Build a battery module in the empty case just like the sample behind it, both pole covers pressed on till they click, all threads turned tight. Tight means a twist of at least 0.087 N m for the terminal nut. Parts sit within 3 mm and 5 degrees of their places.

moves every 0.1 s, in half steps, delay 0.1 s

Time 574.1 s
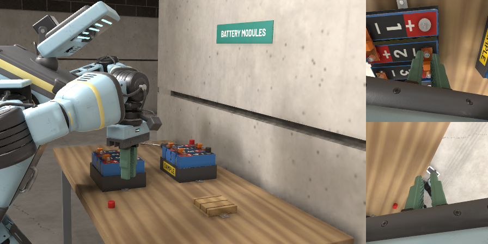C510 R469579490500600500454500411013e419545435 L451597634500600499597500523014e420526704

L500500500500382500500
L500500500500382500500e499486495
L500500500500382500500
L500500500500380500500
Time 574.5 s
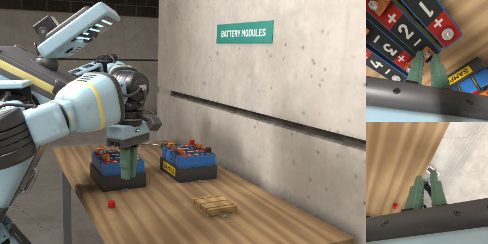C510 R469579490500600500454500411013e419546435 L451597634500600499544501590014e420524703

L500500500500382500500e499490497
L500500500500382500500
L500500500499382502500e499486495
L500500500501382503500
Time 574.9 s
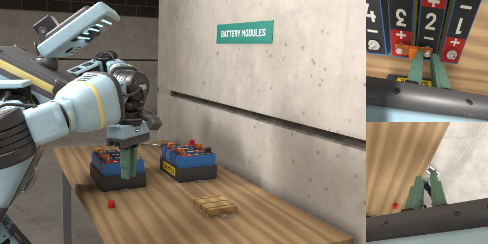C510 R469579490500600500454500411013e419545435 L451597634501600499457501590014e419522703

L501498498502382501500e501480491
L500500500500382500500
L500504500500396500500
L500518500500440500500
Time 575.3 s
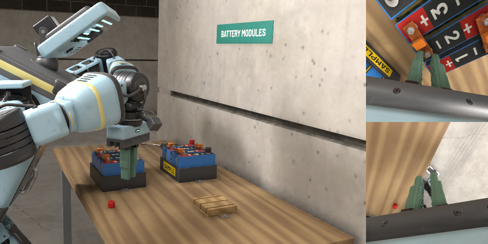C510 R469580490500600500454500411013e419546435 L451597634500600499403501524014e419518701

L500526500
L500518500500498500500
hold
hold
